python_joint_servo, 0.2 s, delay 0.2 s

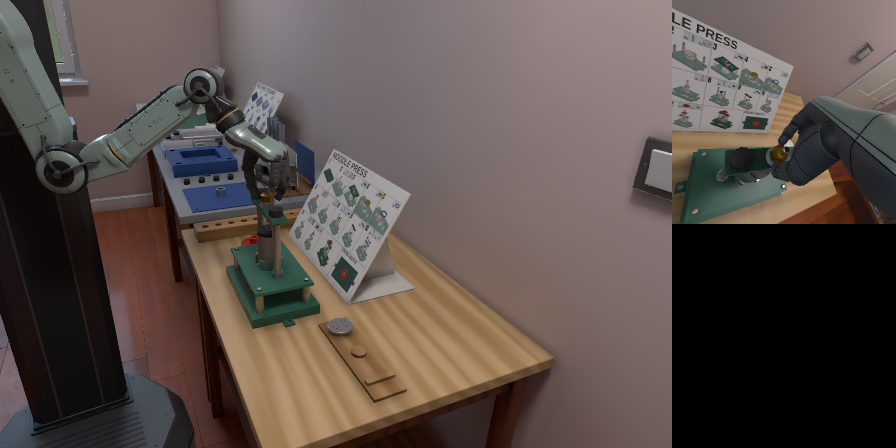R joints -67 9 117 -11 -90 14, 302 473 1024, 0 0 -100, 65 76 0, 19, tips 17 29 149, 24 80 150, 8 53 84, -14 50 74. Torso joints 765. Base. Camera 1246 85 1397, -78 47 -40, 51 86 3
arm.servo_j([-1.168, 0.156, 2.045, -0.184, -1.578, 0.246])
arm.gripper.move(0.019)
arm.move_thumb(0.017, 0.029, 0.149)
arm.move_index(0.024, 0.080, 0.150)
arm.move_middle(0.008, 0.053, 0.084)
arm.move_ring(-0.014, 0.050, 0.074)
torso.move(0.765)
base.move(0.000, 0.000, 0.000)

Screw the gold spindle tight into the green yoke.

arm.gripper.move(0.000)
arm.move_thumb(0.004, 0.043, 0.149)
arm.move_index(0.037, 0.066, 0.149)
arm.move_middle(0.008, 0.053, 0.085)
arm.move_ring(-0.014, 0.049, 0.074)
